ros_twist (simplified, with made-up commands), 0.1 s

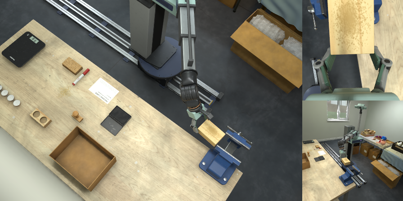R 674 -646 1052, 55 -5 -83, -10 -100 0, 75. Camera 725 -1216 2418, -22 34 -91, 77 63 5

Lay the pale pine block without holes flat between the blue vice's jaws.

twist: {linear: {x: 0.182, y: 0.050, z: -0.036}, angular: {x: 0.00, y: -0.01, z: 0.25}}
gripper: {position: 0.066}
